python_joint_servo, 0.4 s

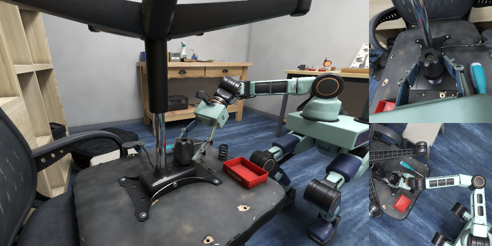R joints 64 98 97 107 60 -54 31, 703 -41 620, 74 21 -63, 29 -96 2, 77. Torso joints 17. Base. Camera 942 390 886, -45 -83 -33, -88 47 0
arm.servo_j([1.123, 1.707, 1.693, 1.872, 1.046, -0.943, 0.535])
arm.gripper.move(0.077)
torso.move(0.017)
base.move(0.000, 0.000, 0.000)

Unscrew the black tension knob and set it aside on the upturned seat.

arm.servo_j([0.890, 1.682, 1.688, 1.904, 0.678, -1.432, 1.245])
torso.move(0.015)
